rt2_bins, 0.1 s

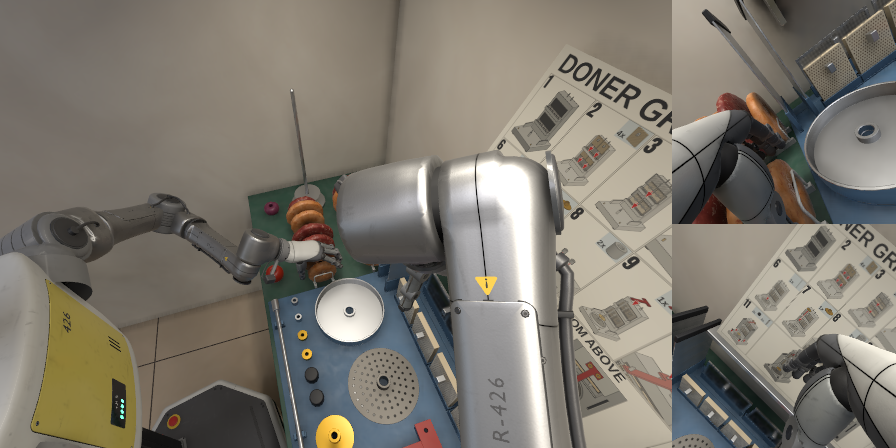R 620 -170 511, 0 0 -100, 100 0 0, 104, tips 9 -10 133, 25 112 135, 7 113 135, -11 113 131. L 575 189 77, 25 -5 -97, -95 19 -26, 103, tips 9 9 133, 25 -111 135, 6 -111 135, -11 -112 132. Base. Camera 400 -318 899, 28 60 -75, 88 -46 -4

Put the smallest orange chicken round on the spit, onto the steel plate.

0 128 128 128 128 128 128 0 128 128 128 128 128 128 128 128 128 128 128 128 129 128 123 128 128 128 2 128 128 128 128 128 128 128 128 128 128 128 128 128 128 128
